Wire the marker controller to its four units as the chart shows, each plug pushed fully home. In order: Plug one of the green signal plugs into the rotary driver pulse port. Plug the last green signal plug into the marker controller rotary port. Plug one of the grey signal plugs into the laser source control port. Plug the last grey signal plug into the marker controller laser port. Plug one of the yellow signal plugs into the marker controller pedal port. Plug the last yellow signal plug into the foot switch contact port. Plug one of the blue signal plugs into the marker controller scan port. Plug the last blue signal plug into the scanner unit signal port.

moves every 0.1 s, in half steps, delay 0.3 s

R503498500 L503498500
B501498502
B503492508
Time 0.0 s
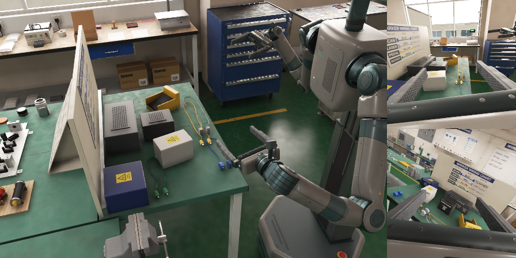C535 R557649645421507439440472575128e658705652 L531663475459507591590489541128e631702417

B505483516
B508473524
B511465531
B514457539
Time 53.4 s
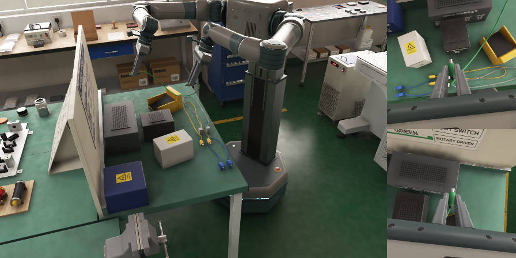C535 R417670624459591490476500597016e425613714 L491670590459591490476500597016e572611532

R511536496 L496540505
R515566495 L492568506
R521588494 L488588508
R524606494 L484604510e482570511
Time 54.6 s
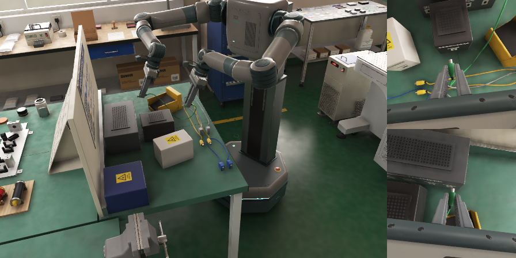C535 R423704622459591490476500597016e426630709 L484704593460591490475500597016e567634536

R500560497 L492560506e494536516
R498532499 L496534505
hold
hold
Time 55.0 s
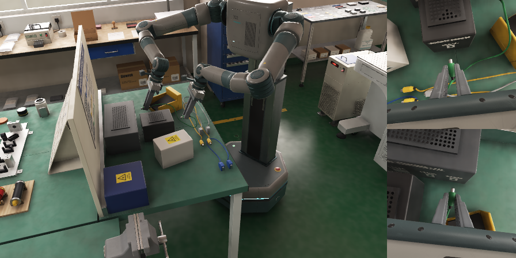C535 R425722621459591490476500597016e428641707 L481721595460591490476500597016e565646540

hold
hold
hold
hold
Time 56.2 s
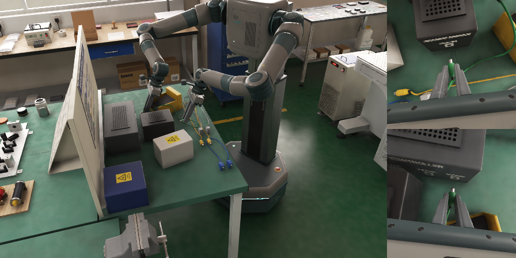C535 R425727621459591490476500597016e429643706 L481726595459591490476500597016e565649541

R466508494e500496494 L454512492
R471504493 L461508493
R476498495 L470502495
R478496494 L477498493
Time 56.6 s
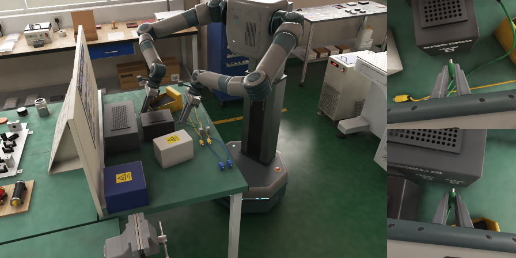C535 R421728620459591490476500597016e429643706 L477727594459591490476500597016e563649542

R480496496 L478498492
R475498492 L477498493
R475498492 L475500492
R475498492 L480500493
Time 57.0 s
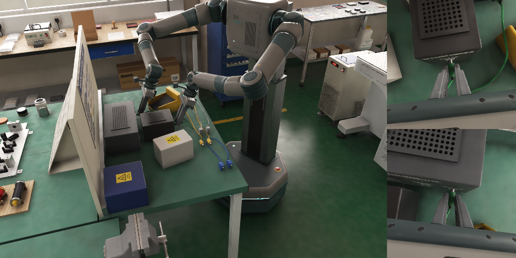C535 R417729619460591490476500597016e428642706 L470728593459591490476500597016e560649545

hold
L484500494
hold
hold
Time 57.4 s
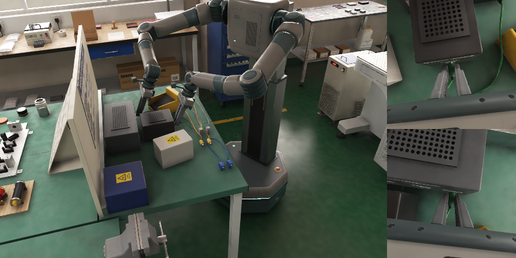C535 R415728618461591491476500597016e429642705 L468728592460591490476500597016e558649546

R497498497 L498498499
R506496500 L507498501
R507496501
R507496501 L507498501
hold
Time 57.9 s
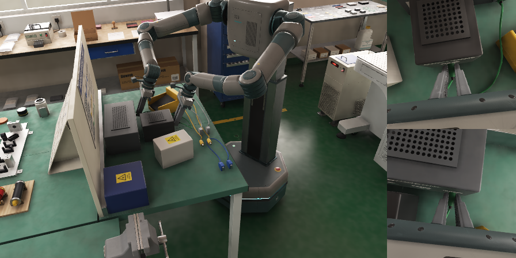C535 R415728618461591491476500597016e429642705 L468728592460591490476500597016e558649546

hold
hold
R506496500500500500511 L507498501500500500512
hold
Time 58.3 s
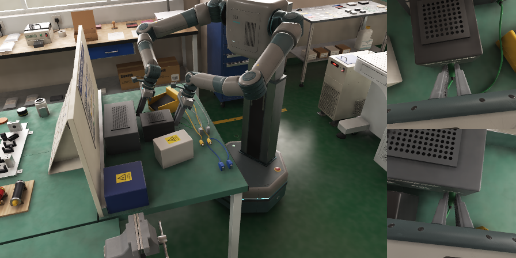C535 R415729618459591490476500597016e428642706 L468728592459591490476500597016e559649545

hold
hold
R503494500 L503494500
R504478501 L504476501
R508458499 L511454502500496500500e497472492
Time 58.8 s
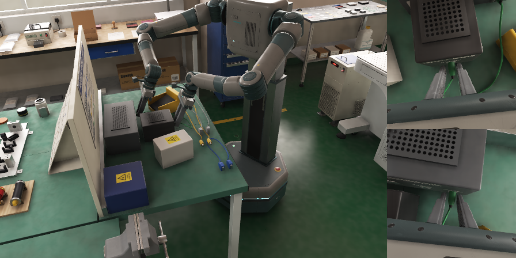C535 R415728618459591490476500597027e428642706 L469728592459591490476500597028e559650545

R513450488 L520428501500484500500e492460491
R519458472 L528418495500470500500
R524484452e505496443 L539428483500460500500
R523506438500502500500 L553448467501454498497
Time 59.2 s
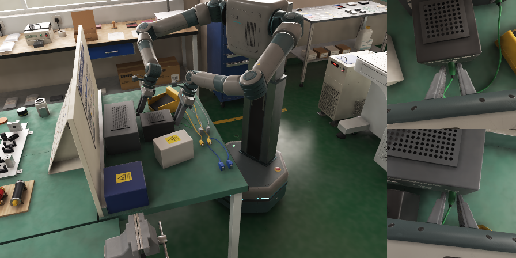C535 R416726618459591490476500597027e428641706 L469725593459591490475500597028e559648544

R510516443 L566470452501452498500
R496516456 L575484441501452498500
R480510474 L580490439500452500500e546506474
R471506485 L582494436498452499496e548502473
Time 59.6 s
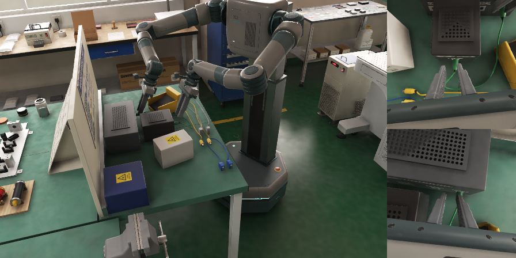C535 R419722612460591490476500597027e428639699 L474714591462591482457500590025e559643542

R465502491 L582494436498452499500
R456500493 L582494436501452498500
R444496491 L579496437501450498500
R437496490 L577496437501450498497
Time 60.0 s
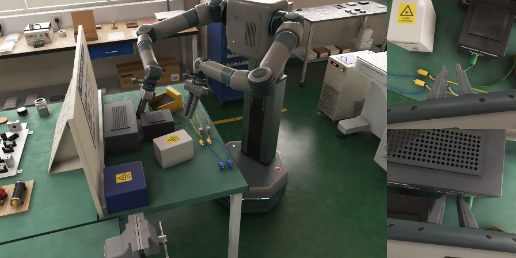C535 R417724606460591490477500597027e430641694 L487711581468591473433499575021e567643538

R440496493 L575498438500452497500e552502479
R444494497 L575498438500452497500e555500479
L577496440500452497500e558500479
R459494499496506510500 L578496441500452497496e560502480
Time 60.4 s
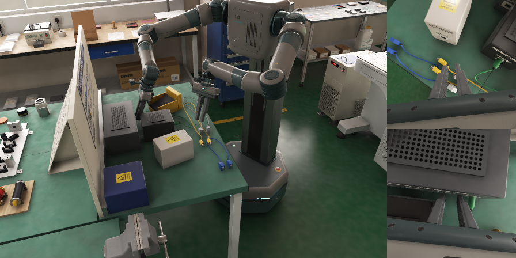C535 R416725605463592490475500597027e430641693 L500710571476591467417498556018e577645534

L578494441500452497500e558490479
L578494441500450497500e555472476
L578496441501450498500e557468478
L577496442501450498500
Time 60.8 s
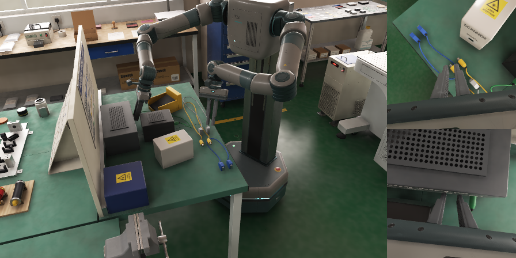C535 R413725604464593490474500597027e430641693 L515710560488592462404499528014e587645530

L577496442501452498500
L577494442500452497500
L577494442498452499500
L578496444500452497500
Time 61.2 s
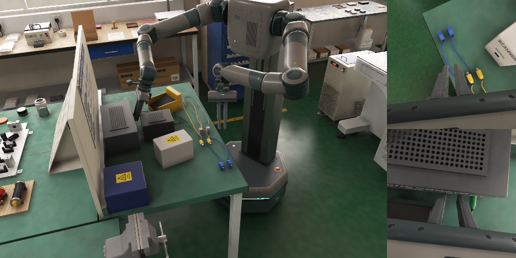C535 R414725604464593490474500596027e430641693 L527709551498592461400499503014e597641527

L578496444501452498500e573488492
L576494447501452498500
L565494453500458500500
L551496463498466499500
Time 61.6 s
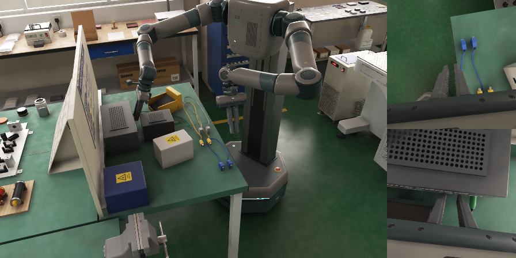C535 R414725604464593490474500596027e430641693 L542708540511592462404499471014e609640525

L531498477498480499500
hold
hold
hold
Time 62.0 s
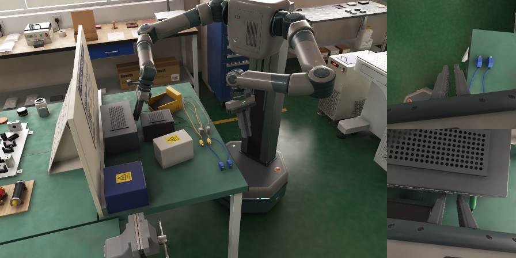C535 R414725604464593490474500596027e430641693 L554708531519592467414499448014e619638524

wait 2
L495498503
L492500503
hold
L493500502
hold
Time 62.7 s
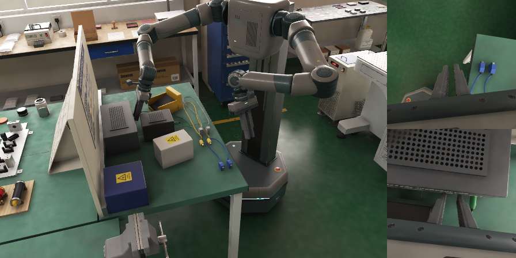C535 R414725604464593490474500596027e430641693 L557708530521592467417500445014e621638524

L496498502
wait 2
R475490505498506506500
R489486506500504500500
R502484510502502491500
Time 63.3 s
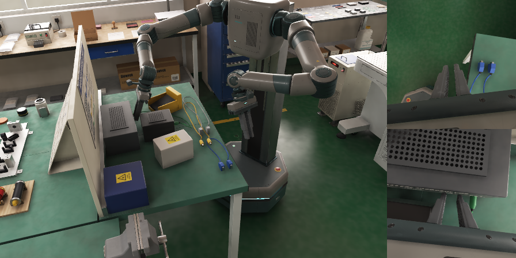C535 R414725604464593490474500596027e430641693 L556708530521592467417500445014e620639524

R512486511503500484500
R513488509505500476500
R510492506508500470500
R505492504509500465500
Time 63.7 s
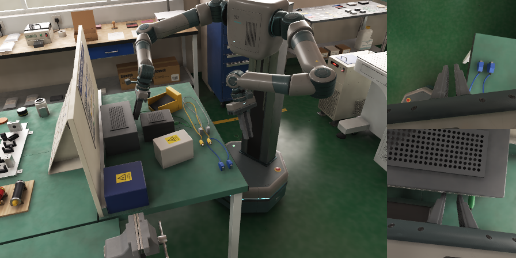C535 R413724605467594491474500597027e430640694 L555708530521592467416500445014e620638524

R502494501510498464500
R499496502508498467500
R500496500505498473500
R502498501504500483500
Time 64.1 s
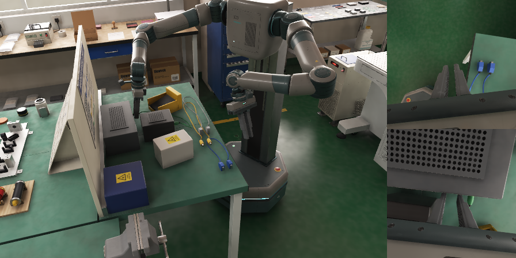C535 R415723606485599496473500596027e429639693 L555708530521592467417500445014e621638524

hold
hold
hold
hold
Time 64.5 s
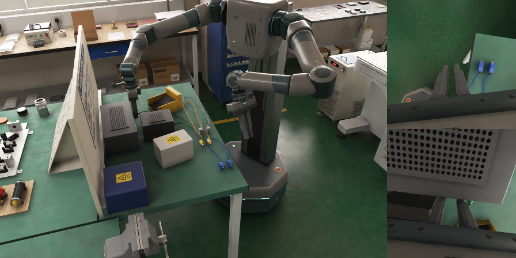C535 R414722605500600500473500596027e430639689 L555708530521592467417500445014e621638524

hold
hold
R500498503
hold
R499498504
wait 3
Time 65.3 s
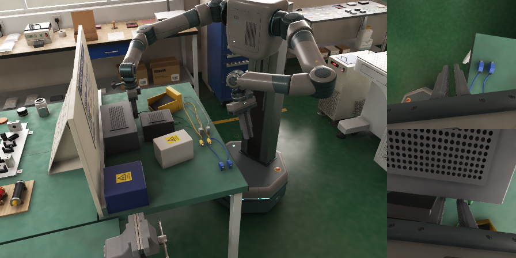C535 R414722606500600500473500596027e431639688 L555708530521592467417500445014e621638524

R507498492
R511498481
R515498468498502499500
R516498461
R515498452
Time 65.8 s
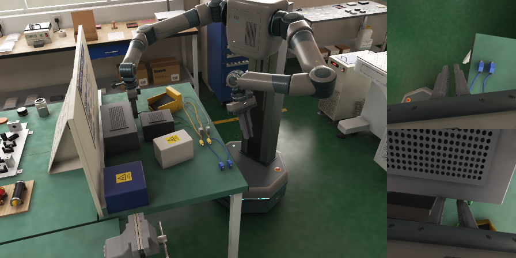C535 R415722605500600500473500596027e431639688 L555708530521592467417500445014e621638524

R519498445
R517498441
R519498439
R519498439
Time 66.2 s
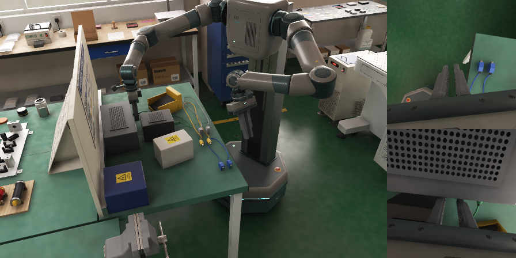C535 R417723598501600500474500596027e432640682 L555708530521592467417500445014e621638524

R519498439
R519496450
R520496465500500500500
R523496483500500497500
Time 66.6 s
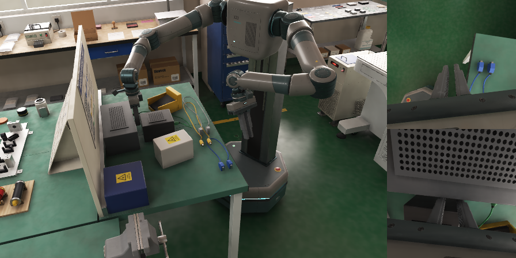C535 R420723588501600500474500596027e437640672 L555708530521592467417500445014e621638524

R527498494
R534498503500502494500
R547498510501500493500
R558498513502500491500
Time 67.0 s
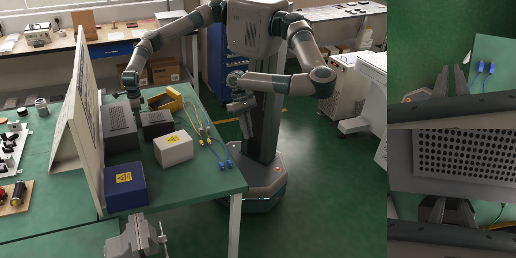C535 R423722581501600500474500597027e440640664 L555708530521592467416500445014e621638524

R563498513
R566498513504498490500
R562498511502498489500
R552500511
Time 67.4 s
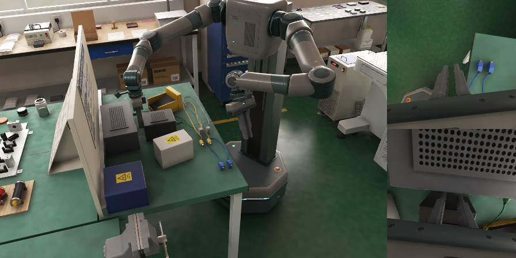C535 R425722582502600500475501597027e439640666 L554708530522592467416500445014e621638524

hold
hold
hold
hold
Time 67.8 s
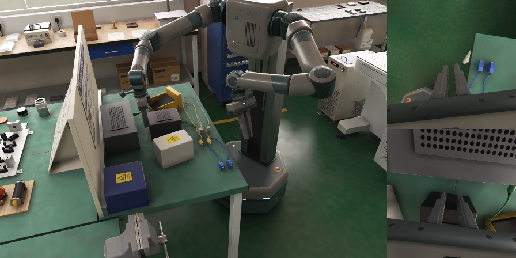C535 R432722583504600500475501597027e439641668 L555708530521592467417500445014e621638524

R509500487500498500500
R502500467499498507500
R492498448497498513500
R479498439496498517500
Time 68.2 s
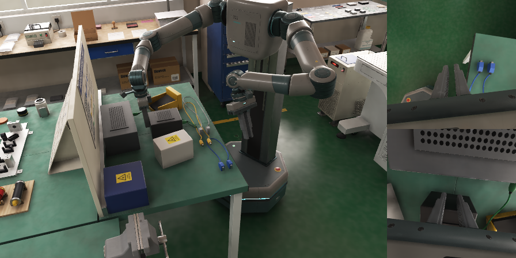C535 R433722583505600500475501597027e439641668 L555708530521592467417500445014e621638524

R472500438496500520500
R468502443494500522500
R470502452494500519500
R471500464495500514500
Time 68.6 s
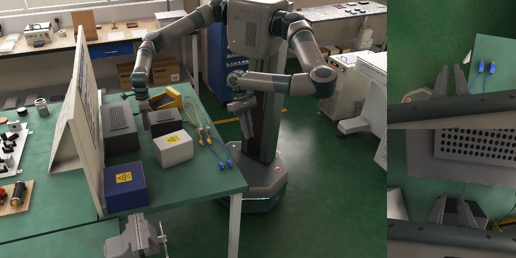C535 R432722576499600499474501597027e442641661 L556708530521592467417500445014e621638524

R473498476
R472498486
R474498490
R470498495
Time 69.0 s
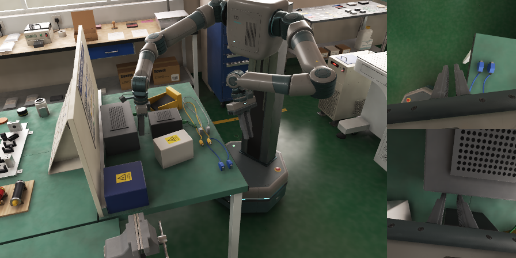C535 R426723567488599497474500597027e447640653 L555708530521592467416500445014e621638524

R467496498
R472498502
R488494508
R505484515
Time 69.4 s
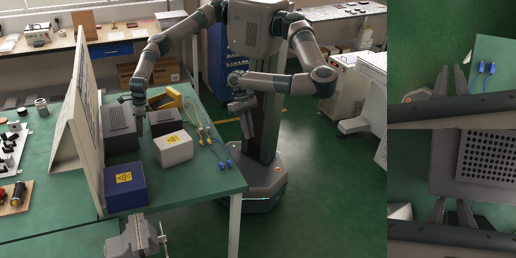C535 R425723564489599497473500596027e451640649 L556708530521592467417500445014e621638524

R518458519498502509500
R527434521
R531410525496498507500e463448537
R529398531496492510494
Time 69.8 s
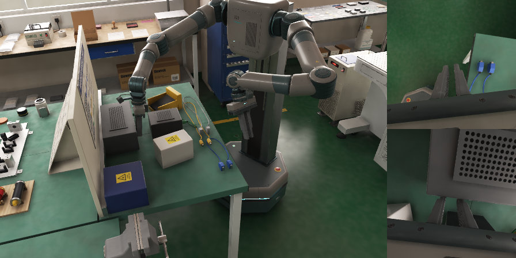C535 R425722565489599497473500596027e450640650 L555708530521592467416500445014e620638524

R530404542495482512500
R529418555495472512493
R530436563495466512500
R530446566494462513497
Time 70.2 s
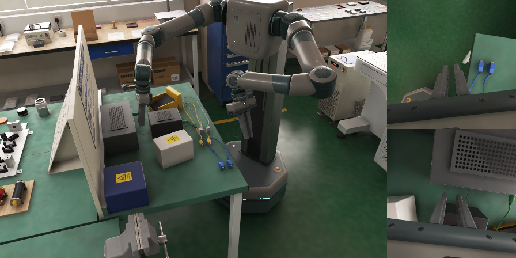C535 R429710568484599495472501596023e443632657 L555708530521592467416500445014e621638524

R530452566494460513500
R531456565494460513500
R528460556495466509500
R521470545496472507500
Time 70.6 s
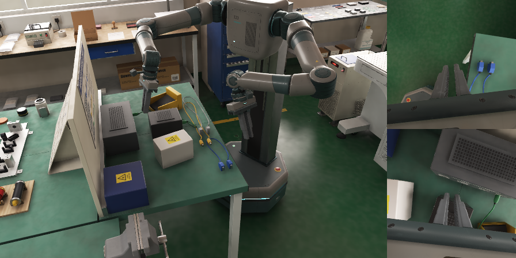C535 R434697578477596486453501588013e435625669 L555708530521592467416500445014e621638524

R515480529
hold
R503496505500498500500
hold
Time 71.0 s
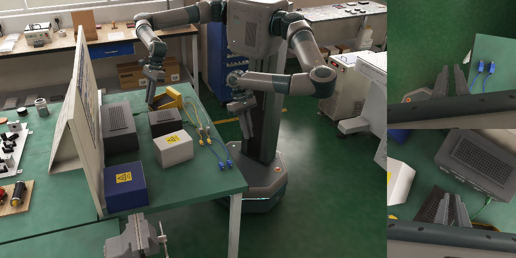C535 R438691587474594478437501578013e430621682 L555708530521592467417500445014e621638524

hold
hold
B498498501
B492491504
B483481508
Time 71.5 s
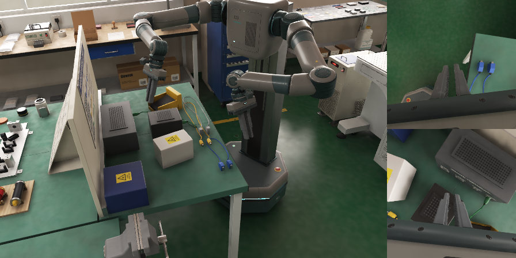C535 R439691588474594478436500577013e429621684 L555708530521592467416500445014e621638524

B474471513
B467464516
B461457519
L499498504500500500500 B457453520
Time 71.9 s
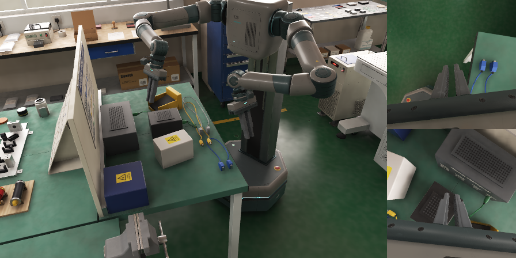C535 R440691590475594478435500576013e429621687 L557709533522592468417500444014e622638529

B456451521
B457452521
B460455520
B464460518
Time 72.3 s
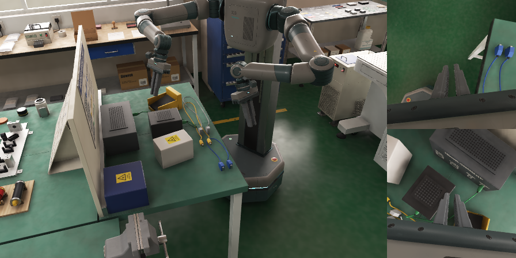C535 R443690604475594476432500573013e428621702 L562708553523592469420500440014e629638554

B471467514
B478476511
B487486506
L504502495
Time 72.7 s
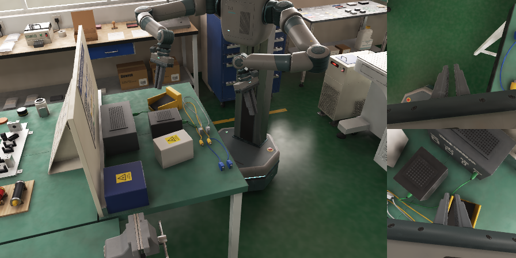C535 R446690624477594475427501568013e426621718 L569708581525592470424500435014e635638582

hold
hold
hold
hold
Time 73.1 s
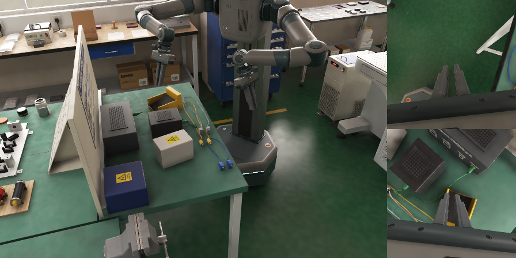C535 R447690631478594474426501567013e425621724 L570708590526592471425500434014e636638593

hold
hold
hold
hold
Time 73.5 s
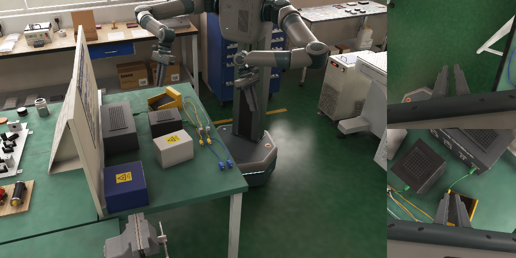C535 R447691629478594474426500567013e425621723 L571708589526592471425500434014e637638592

hold
hold
hold
L480500504500504500500
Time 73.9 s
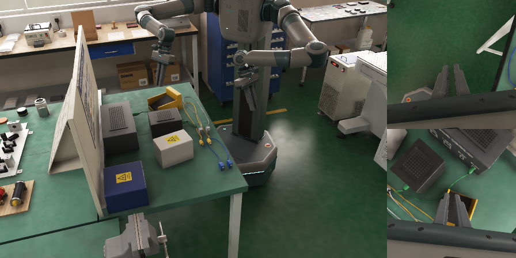C535 R447691630478594474426501567013e425621724 L571708589526592471425500434014e636638592

L458502503500510500500
L424506502498518499500
L400506503498522499500
L381508505497526500500
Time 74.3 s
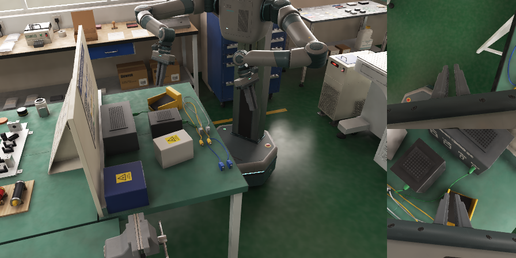C535 R447690630478594474426500567013e425621723 L569708589525592471424500434014e636638592

L373508506497528500500
L370508506497530500500e384504505
L368508505497530500500
L368508505497530500500
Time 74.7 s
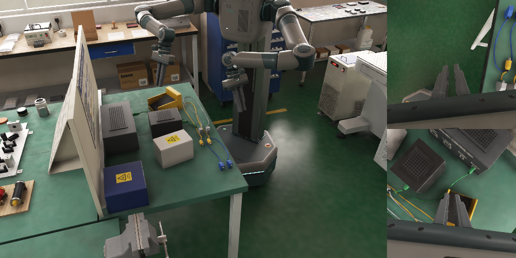C535 R447691630478594474426500567013e425621723 L553710589522592467417501445014e622641591

L371510504497530500500
L376508506496530502500
L384508505496528502500
L407506506497522500500
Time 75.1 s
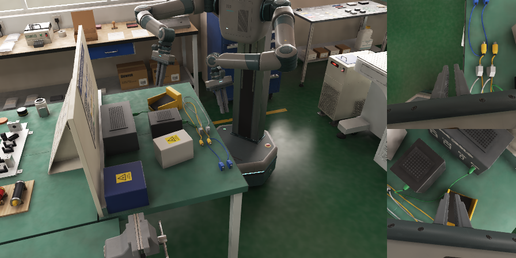C535 R447691630478594474426500567013e425621723 L531712589517591463409501459014e603641592

L432504505499516502500
L463502502
L484500500
L497498500499502502500
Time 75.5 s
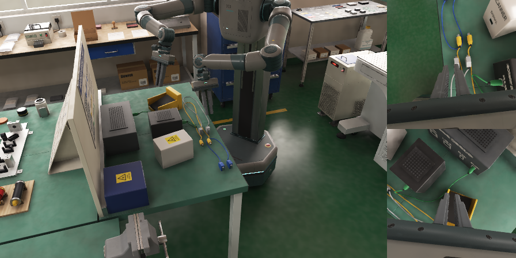C535 R447691630478594474426501567013e425621723 L513713590512591460404501472014e587642596

hold
hold
hold
hold
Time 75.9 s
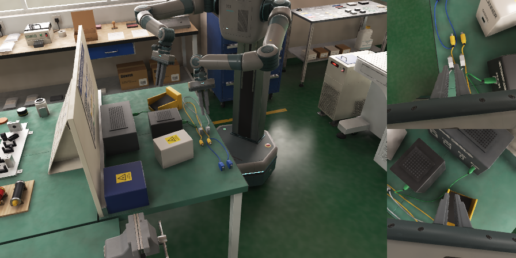C535 R447691630478594474426501567013e425621724 L508714590510591459403500476014e584642597

hold
L507498501
hold
L507498501
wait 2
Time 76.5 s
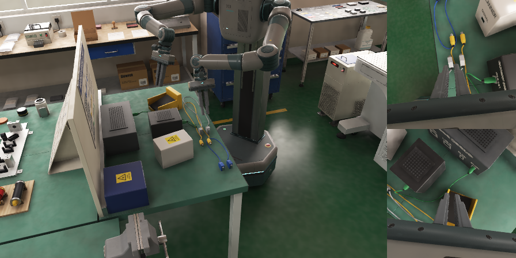C535 R447691630478594474426501567013e425621724 L508714590510590459403500476014e584642597

hold
L506506487
L509516471500498500500
L514530454
L515538447502498501500
